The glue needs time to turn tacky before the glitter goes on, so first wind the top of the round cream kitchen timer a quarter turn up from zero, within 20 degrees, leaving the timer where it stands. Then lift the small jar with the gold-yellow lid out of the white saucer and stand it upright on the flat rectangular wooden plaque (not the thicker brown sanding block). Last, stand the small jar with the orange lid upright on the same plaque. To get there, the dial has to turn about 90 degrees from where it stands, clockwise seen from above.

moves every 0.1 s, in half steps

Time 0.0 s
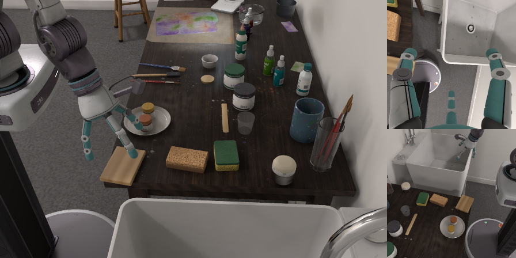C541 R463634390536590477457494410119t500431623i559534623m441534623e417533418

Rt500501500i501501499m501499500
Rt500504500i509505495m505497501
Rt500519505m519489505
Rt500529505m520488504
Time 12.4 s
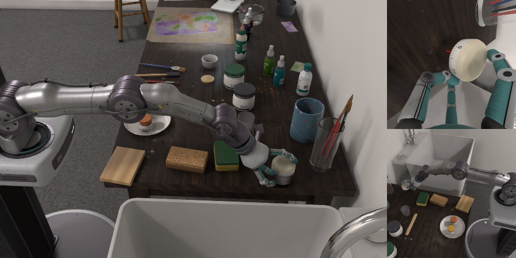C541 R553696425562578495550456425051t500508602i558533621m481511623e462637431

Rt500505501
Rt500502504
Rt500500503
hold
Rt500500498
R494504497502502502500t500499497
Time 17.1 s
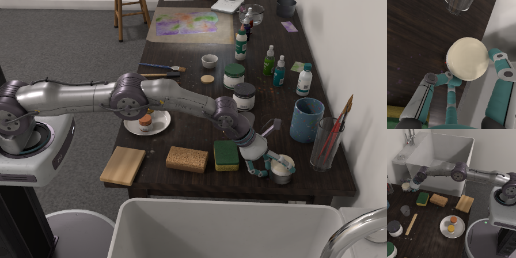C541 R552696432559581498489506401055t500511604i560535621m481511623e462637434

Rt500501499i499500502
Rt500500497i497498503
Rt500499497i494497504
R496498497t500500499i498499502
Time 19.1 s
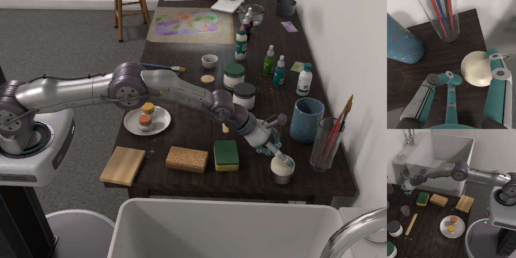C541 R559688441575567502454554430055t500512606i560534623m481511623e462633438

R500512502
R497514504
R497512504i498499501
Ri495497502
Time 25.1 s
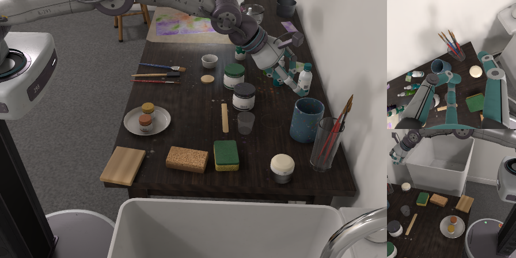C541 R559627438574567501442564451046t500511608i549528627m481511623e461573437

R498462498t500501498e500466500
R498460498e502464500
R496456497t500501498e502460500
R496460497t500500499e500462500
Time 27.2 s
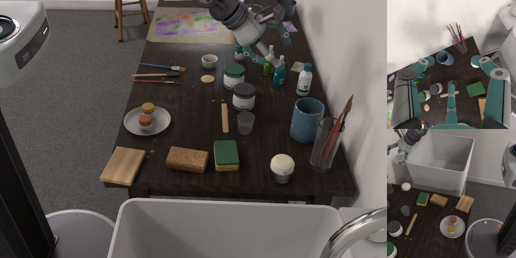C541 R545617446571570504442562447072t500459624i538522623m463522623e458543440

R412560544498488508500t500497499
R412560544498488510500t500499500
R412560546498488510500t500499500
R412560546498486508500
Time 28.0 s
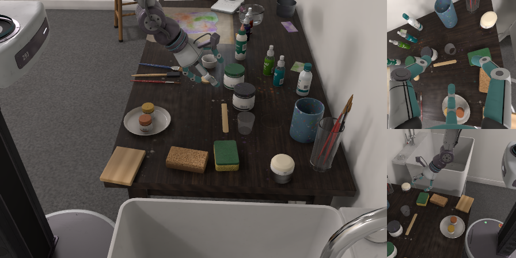C541 R509643466562577515448554434075t500455623i538522623m462522623e456544453

R414560546497482507500
R414558546497480507500
R414558546497480507500
R414560546497478507500
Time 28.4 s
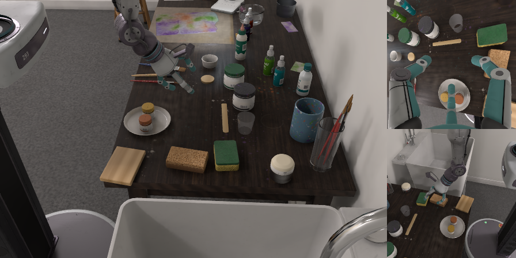C541 R491656476555581521455550426075t500455623i538522623m462522623e456552462

R412560546497478507500
R412558546497476507500
R416556545497476506500
R425552540497478506500
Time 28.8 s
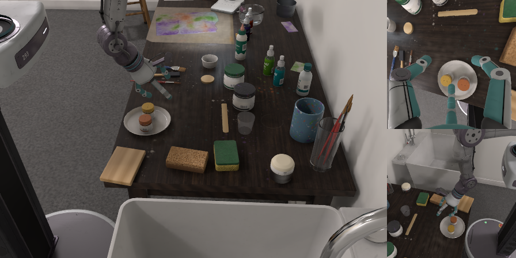C541 R474668486547584527466546418075t500455623i538522623m462522623e453563473

R434544534497480504500
R448534528497484504500
R459526521499486504500
R471518515500490502500
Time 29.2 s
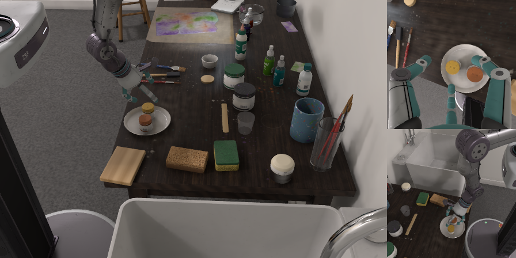C541 R462677492541586531475543413075t500455623i538522623m462522623e448571481

R480510508500494502500
hold
R498500500500498500500
R500500498
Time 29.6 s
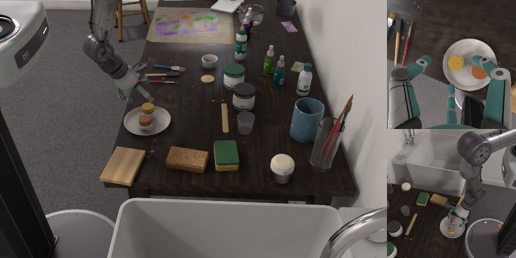C541 R460678494540586532477543413075t500455623i538522623m462522623e446573483

hold
R500504498t500508500i492496500m507496500
R502516498t500502500i497498500m503498500
R505530497500502500500t500501500i499499500m501500500
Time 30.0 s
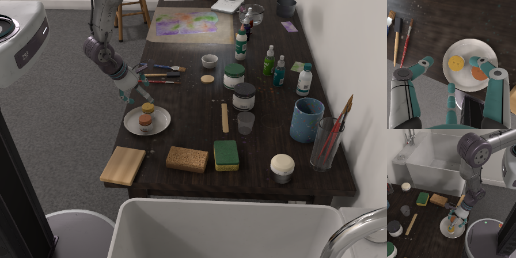C541 R460680494540586532478543412067t500460623i535520623m465520623e446574483

R507542497t500505500i496498500m504497500
R508546500t500505500
R508542502t500505500
R506536501t500501500i499500500m501499500
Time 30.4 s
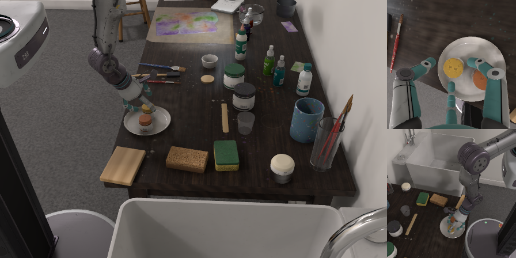C541 R461688494540586532477543413060t500463623i532518623m468518623e446583482

R506528501t500505499i494497499m506497498
R504520501t500501500i499500500m501499500
R502510498t500504499i495497499m506497499
Rt500501501i500500501m499500501
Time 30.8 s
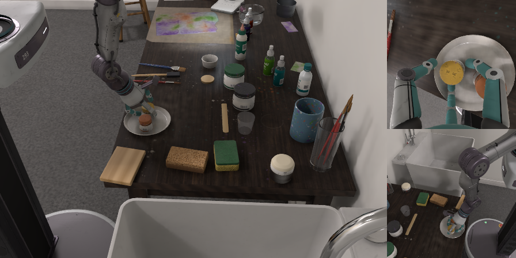C541 R462694495540586532477543413053t500466623i529517623m472516623e445587481

hold
hold
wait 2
R502498498
hold
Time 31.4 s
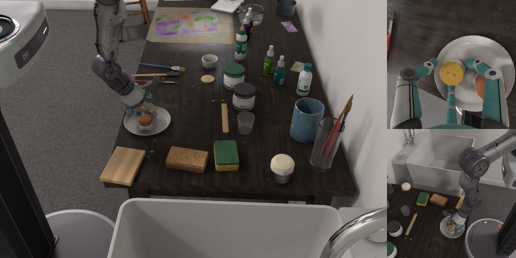C541 R462693495540586532477543413053t500467624i529517623m471517623e445587481

hold
R501500496t500503500i498499500m503499500
Rt500513500i489494500m511494500
Rt500513500
Rt500512500i489494500m511494500
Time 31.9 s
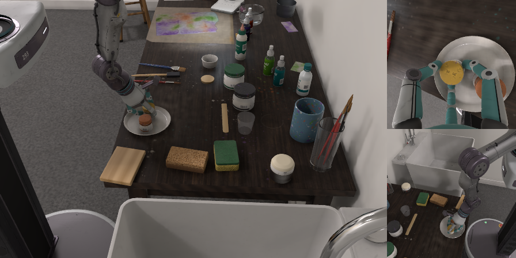C541 R463694495540586532477543413037t500476624i523513624m478513624e445587481

Rt500503499i497498499m503498499
Rt500505497i494496497m507496497
hold
R500486498
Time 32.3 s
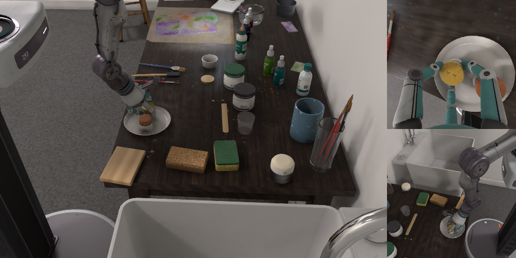C541 R463694495540586532477543413034t500478623i521512623m479512624e445587481

R500466498t500503499i496498498m504498498
R500450498
R501442496i495497498m502499499
R501456496
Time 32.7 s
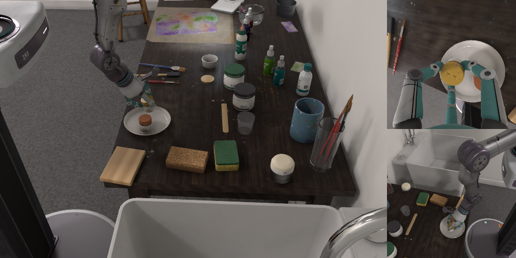C541 R463685495540586532477543413033t500478623i522512623m480511623e446578482

R501478496
hold
hold
R493488474500506500500
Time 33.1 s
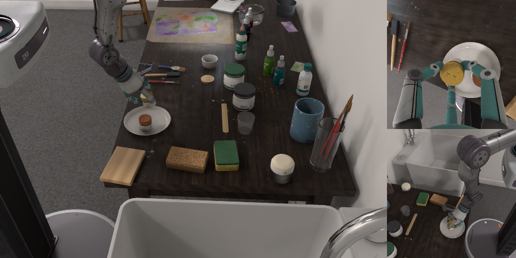C541 R463682495540586532477543413033t500478623i521512623m480512623e447576482

R486476446500512502500
R480478423501520504500
R477486408501524504500
R474492401501528506500t500504498i495496498m504498498
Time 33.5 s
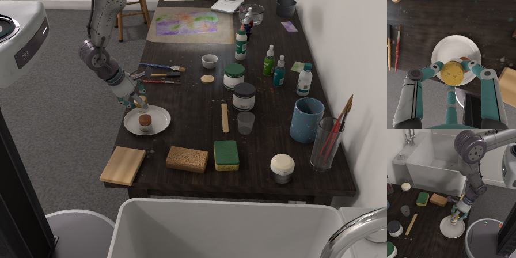C541 R458678481542587527465543416033t500478623i521512623m480512623e451574476

R474496401500532508500i494496498
R476500402500536508500i494496498
R477500400501538506500t500504499i494496498m504498499
R477500400501540506500i494496498m504498499
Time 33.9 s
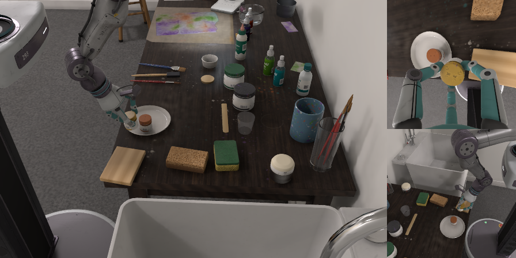C541 R453678462543589517443541428033t500478623i521512623m480511622e457579463

R475500399501544506500
R475502399501546506500
R476508404501548506500
R480524417501542506500
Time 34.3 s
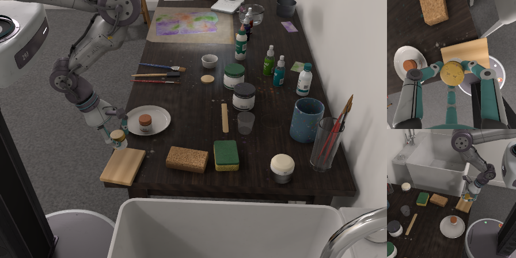C541 R448678442542591504421538451033t500478623i521512623m480511623e461583443

R484540436501532504500
R489548461500520502500
R496546481
R500534492
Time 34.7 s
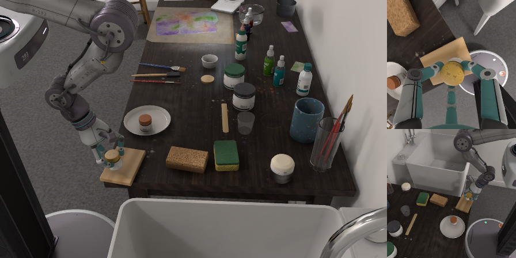C541 R445688433540592498414537465033t500478623i521512623m480511623e459592432

R499522496i494495498m504498499
R498512498i495496498m503499499
Rt500503499i496496498m502499499
Ri496496498
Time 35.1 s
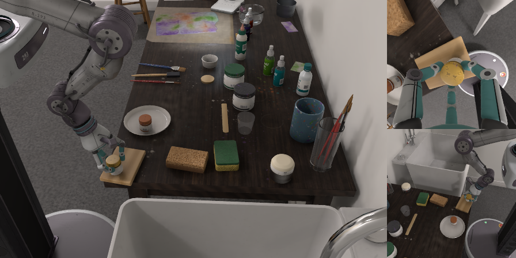C541 R445691433540592497414537465033t500478623i521512623m480512623e458594432

Ri496496498
Ri496496498
Ri496496498
R498498500i496496498
R498500500i496496498
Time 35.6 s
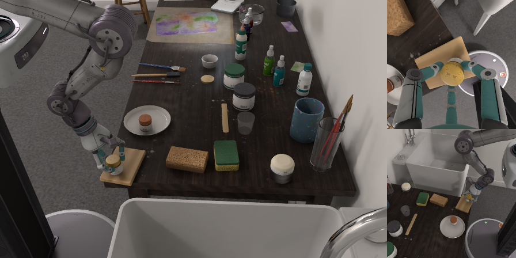C541 R445691433540592497414537465033t500478623i521512622m480512623e458594432

Ri496496499
Ri496496499
Ri496496499m502499500
Ri495496498
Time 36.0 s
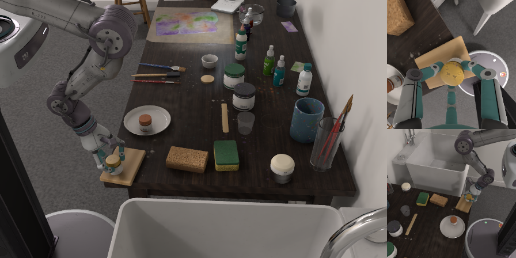C541 R445691433540592497414537465033t500478623i521512623m480512623e458594432

Ri495496498
R498502500i495496498m503499499
R498504500i496496499m503499499
R498500498i496496499m503499499
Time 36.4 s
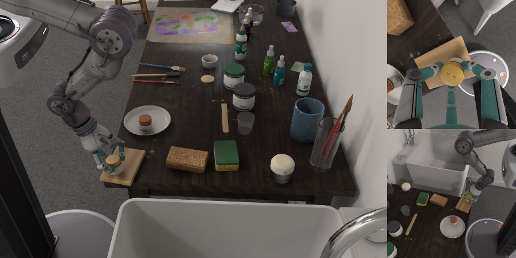C541 R445691433540592498414537465033t500478623i521512623m480511623e458595432

R498498498i496496499m502500499
Ri496495498
Ri496495498m502500499
Ri496496498
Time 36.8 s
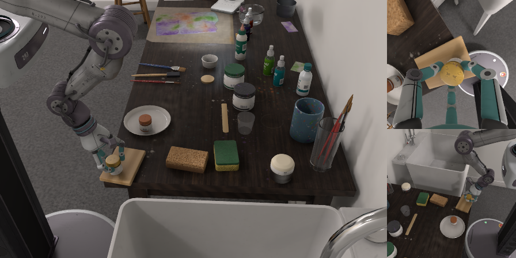C541 R445691433540592497414537465033t500478623i521512623m480512623e458594432

Ri496496498
Ri496496499
Rt500501500i498498500m501500500
Rt500499500i501500500m499500500
Rt500497500i502501500m498501500
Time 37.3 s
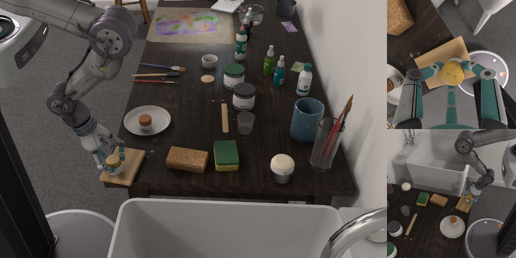C541 R445691433540592497414537465034t500477623i522513623m479512623e458594432

Rt500495500i504502500m496502500
Rt500491500i508505500m493504500
Rt500492500i507504500
Ri504502500m495503500
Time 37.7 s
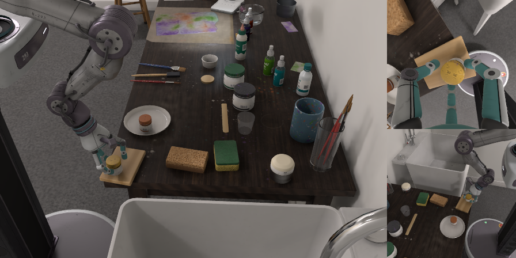C541 R445691433540592497414537465049t500469623i528516623m474515623e458594432

hold
hold
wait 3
R500496498
R500492498
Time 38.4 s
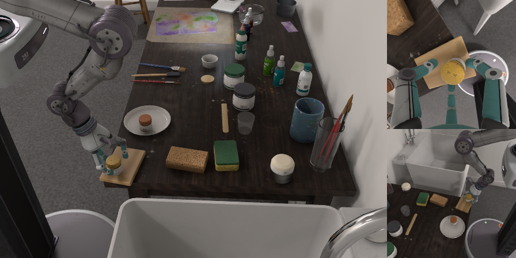C541 R445691433540592497414537465053t500467623i529517623m471517623e458594432

R494476499500500502500
R490456500501500504500
R490442518502490502500
R499436545500474500500
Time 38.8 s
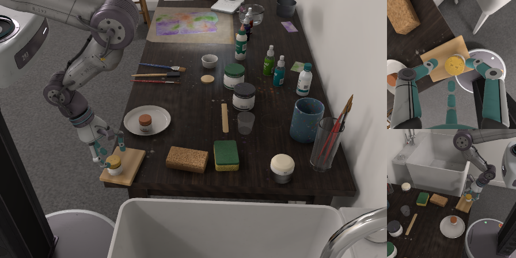C541 R444683435538592499414535463053t500467623i529517623m471517623e460588434

R514454576500460492500
R530484599501450484500
R537504611504448480500
R539508614504452478500
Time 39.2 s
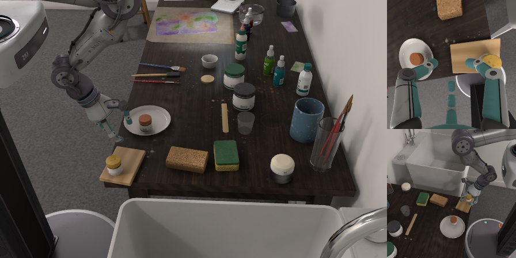C541 R449678454545589512434542437053t500467623i529517623m471517623e459583456

R535506605506460481500
R531506592507468485500
R525504572507478487500
R518504552506484491500
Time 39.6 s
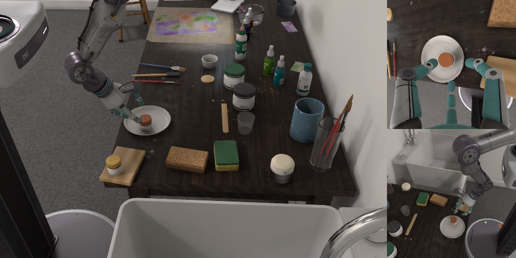C541 R457679473550582527456551426053t500467623i529517623m471517623e453582471

R512502535503490494500
R506500520503494496500
R502500509
R500500502500498498500
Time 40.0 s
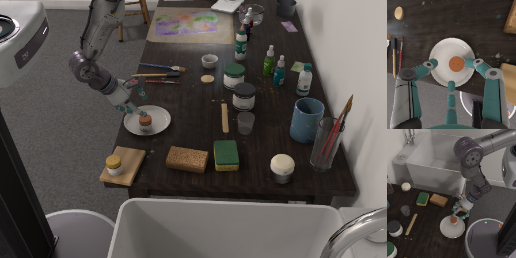C541 R458679479551580531461553425053t500467623i529517623m471517623e451582474

hold
R501498496500500500500
hold
R501500496
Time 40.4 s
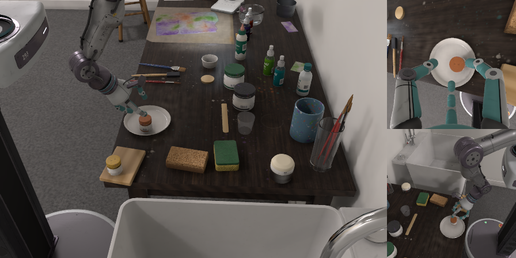C541 R459679479551580531462553424053t500467623i529517623m471517623e451582474

R500514498
R504534499
R506550499
R508556502
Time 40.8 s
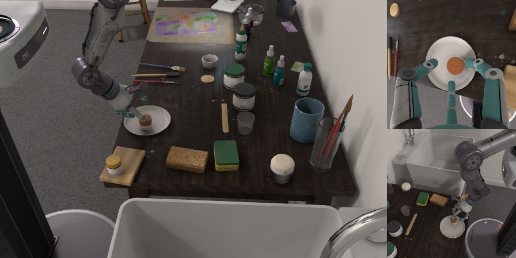C541 R459685479551580531462553424053t500467623i529517623m471517623e450587473

R510548502
R508536502
R504520499
R500508498
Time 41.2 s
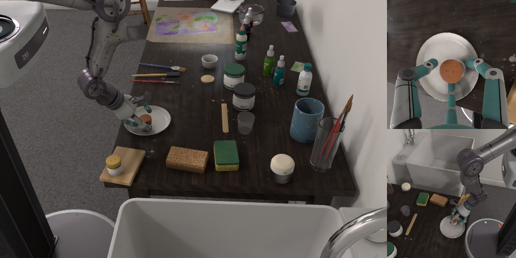C541 R461693480551580531462553424053t500467623i529517623m471517623e449594472

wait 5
R501498496
hold
hold
R501500496t500502500i498499500m501499500
Rt500512500i490494500m510494500
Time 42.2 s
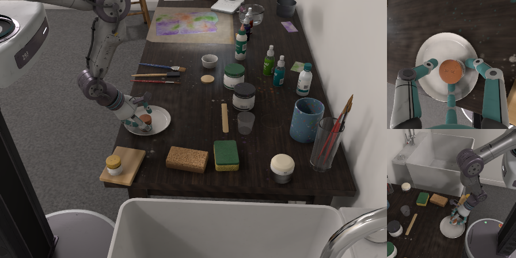C541 R461694480551580531462553424053t500467623i529517623m471517623e449594472

hold
Rt500512500i489494500m510494500
Rt500501500i498499500m504498500
Rt500503498i495497497m504498498
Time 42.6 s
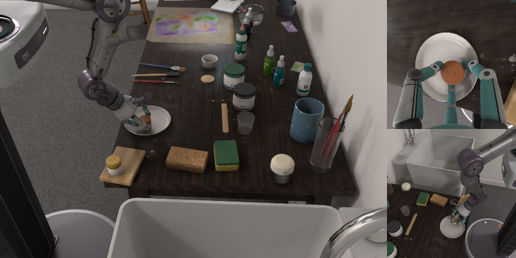C541 R461694480551580530462553424036t500477624i522513624m478513624e449594472

Rt500504497i493496496m506497497
R500492498t500504498i493496497
R500480498t500502499i495497498m505498498
R501470496t500501500m503499499
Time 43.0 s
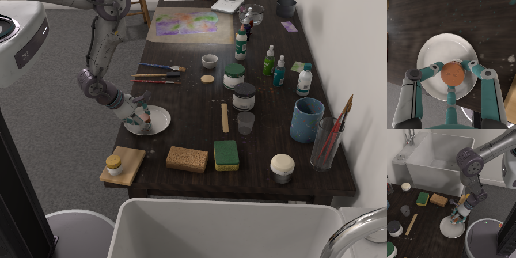C541 R461692480551580531462553424034t500478622i522513623m480512622e449592473

R501464496
R500470498
Ri496498499
hold
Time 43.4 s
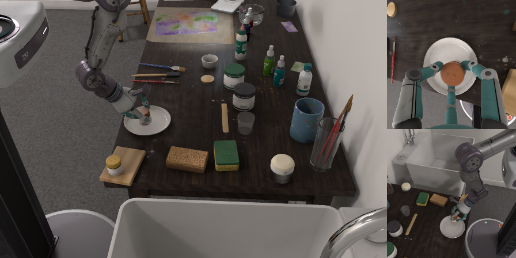C541 R461686480551580531462553424034t500477623i522513623m479512622e450587473

hold
R495488473500506502500m502499500
R490480449499514504500
R486482428497520506500
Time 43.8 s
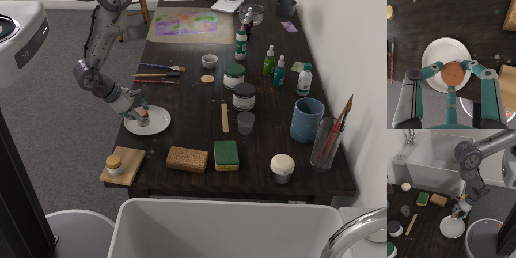C541 R460685475551581528457552426035t500477623i522513623m479512623e452586471

R484488413497524507500m503499499
R482494407496528509500m503499499
R483500409496530509500i495497499m503499499
R485508420497528507500t500503499m504499498
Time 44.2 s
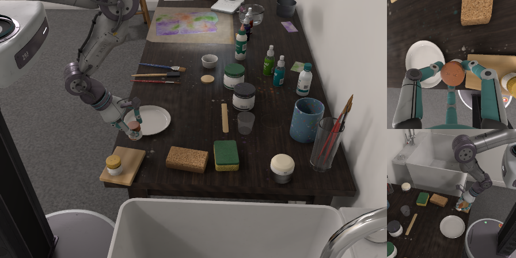C541 R456683458551585516441547435034t500477623i522513623m479512623e457587458

R487518432497524507500t500502500m503499499
R491530453499516506500m503500499
R497534475500508502500m503500499
R498530489m503500499
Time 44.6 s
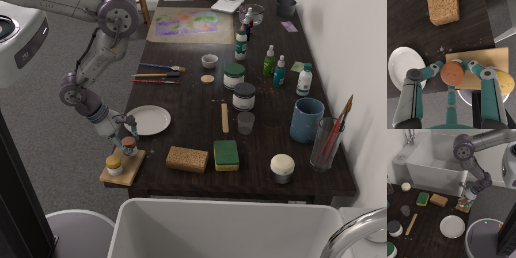C541 R454689448549587509432544442034t500477623i522513623m479512622e458592449

R499520496m503500499
R499510496
hold
Rt500502499i495497498m503500500
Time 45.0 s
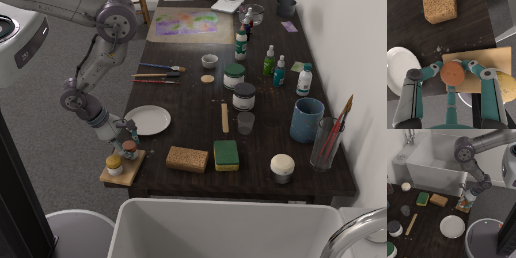C541 R454691448549587508432544442034t500477623i522513623m479512622e457594448

Rm504499500
Rm503499499
R500500498t500501500i499499500m501500500
Rt500499500i501501500m499501499
